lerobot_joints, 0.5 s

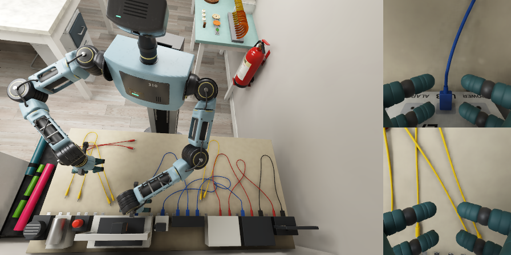R joints 66 52 -84 111 71 -83 -49, 427 -192 92, 1 0 -100, -32 95 -1, 20, tips 19 -18 109, 19 18 108, -19 18 108, -19 -17 108. L joints 53 11 -61 66 48 -91 -32, 534 67 47, 2 2 -100, -22 98 1, 26, tips 19 22 109, 19 -20 109, -19 -22 109, -19 21 109. Torso joints 796. Base. Camera 549 212 984, -47 1 -88, -22 97 13
{"right_j1.pos": 65.9, "right_j2.pos": 52.1, "right_j3.pos": -84.0, "right_j4.pos": 111.2, "right_j5.pos": 70.9, "right_j6.pos": -83.1, "right_j7.pos": -49.3, "right_grip.pos": 18, "right_thumb_x.pos": 18.6, "right_thumb_y.pos": -18.2, "right_thumb_z.pos": 108.9, "right_index_x.pos": 18.6, "right_index_y.pos": 17.9, "right_index_z.pos": 108.0, "right_middle_x.pos": -18.6, "right_middle_y.pos": 17.6, "right_middle_z.pos": 108.1, "right_ring_x.pos": -18.6, "right_ring_y.pos": -17.3, "right_ring_z.pos": 108.2, "left_j1.pos": 53.2, "left_j2.pos": 11.2, "left_j3.pos": -61.5, "left_j4.pos": 66.2, "left_j5.pos": 48.0, "left_j6.pos": -90.9, "left_j7.pos": -32.1, "left_grip.pos": 23, "left_thumb_x.pos": 18.5, "left_thumb_y.pos": 21.6, "left_thumb_z.pos": 109.0, "left_index_x.pos": 18.6, "left_index_y.pos": -20.4, "left_index_z.pos": 109.1, "left_middle_x.pos": -18.6, "left_middle_y.pos": -21.5, "left_middle_z.pos": 108.9, "left_ring_x.pos": -18.6, "left_ring_y.pos": 21.3, "left_ring_z.pos": 109.0, "t1.pos": 796.4, "forward.pos": 0.0, "left.pos": 0.0, "turn_left.pos": 0.0}

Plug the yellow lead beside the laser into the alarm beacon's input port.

{"right_j1.pos": 65.2, "right_j2.pos": 53.1, "right_j3.pos": -85.4, "right_j4.pos": 116.2, "right_j5.pos": 69.8, "right_j6.pos": -82.9, "right_j7.pos": -56.2, "right_grip.pos": 17, "right_thumb_x.pos": 18.6, "right_thumb_y.pos": -17.6, "right_thumb_z.pos": 109.2, "right_index_x.pos": 18.6, "right_index_y.pos": 17.8, "right_index_z.pos": 108.6, "right_middle_x.pos": -18.6, "right_middle_y.pos": 18.7, "right_middle_z.pos": 108.8, "right_ring_x.pos": -18.6, "right_ring_y.pos": -18.2, "right_ring_z.pos": 108.9, "left_j1.pos": 45.9, "left_j2.pos": 29.6, "left_j3.pos": -57.5, "left_j4.pos": 101.3, "left_j5.pos": 53.8, "left_j6.pos": -102.4, "left_j7.pos": -20.9, "left_grip.pos": 23, "left_thumb_x.pos": 18.5, "left_thumb_y.pos": 21.6, "left_thumb_z.pos": 109.0, "left_index_x.pos": 18.6, "left_index_y.pos": -22.2, "left_index_z.pos": 109.4, "left_middle_x.pos": -18.6, "left_middle_y.pos": -21.3, "left_middle_z.pos": 109.2, "left_ring_x.pos": -18.6, "left_ring_y.pos": 21.3, "left_ring_z.pos": 109.0, "t1.pos": 796.9, "forward.pos": -0.2, "left.pos": 0.0, "turn_left.pos": 0.0}
